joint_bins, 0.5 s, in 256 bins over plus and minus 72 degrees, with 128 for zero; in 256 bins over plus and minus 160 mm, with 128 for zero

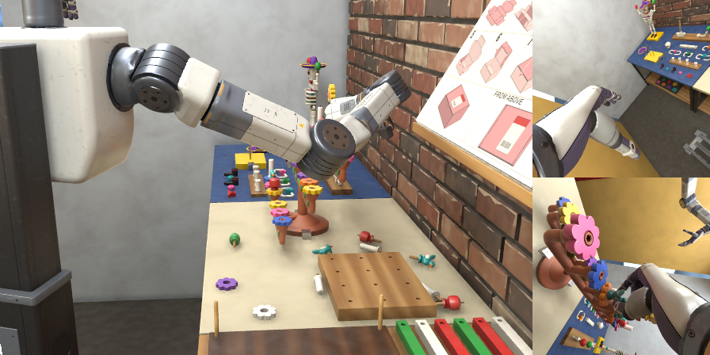R joints 36 55 -4 67 106 -92 -133, 589 -461 281, 72 26 -64, -33 94 1, 5, tips 15 33 124, 15 61 125, 6 45 62, -10 43 56, -22 41 51. L joints 120 54 -78 92 86 -97 37, 549 299 587, 0 0 -100, -100 0 0, 96, tips 15 12 123, 21 -106 124, 4 -106 125, -13 -107 122, -28 -104 102. Torso joints 759. Base. Camera -920 -696 601, 93 26 -28, 27 -96 -1

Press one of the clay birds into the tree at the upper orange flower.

124 128 129 130 127 132 130 0 131 145 117 132 111 116 128 128 129 128 129 128 128 128 128 128 128 128 128 128 128 128 255 128 128 128 128 128 128 128 128 128 128 128 128 128 128 128 128 128 128 128
